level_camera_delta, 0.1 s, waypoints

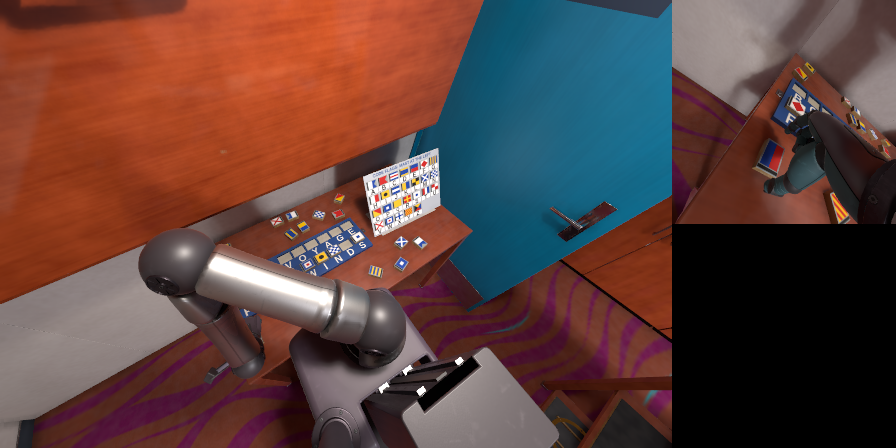R -287 849 146, 0 100 0, -54 0 84, 55, tips 15 -1 124, 15 94 126, 6 43 74, -10 40 66, -21 39 60. Base. Camera 901, 0 81 59, 100 0 0

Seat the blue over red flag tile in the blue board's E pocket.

R500503500500500500499t500500500i500500500m500500500r500501499l500500499 B500500500
